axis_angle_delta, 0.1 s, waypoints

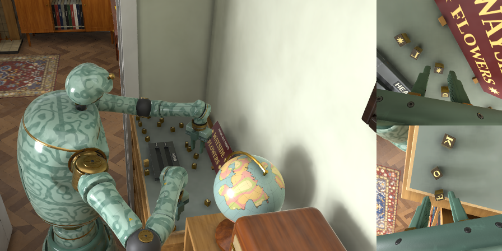R 347 -298 903, 0 0 -100, 93 37 0, 35. L 581 60 905, 0 -1 -100, 60 -80 1, 35. Base. Camera 58 -1117 1941, 30 76 -58, 94 -33 5

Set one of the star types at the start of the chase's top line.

right position: 0.0 0.0 0.0; rotation: -0.01 -0.04 -1.00 0.3
left position: 0.2 0.1 -0.6; rotation: 0.00 -0.13 -0.99 0.8
base: 0.0 -0.1 0.0
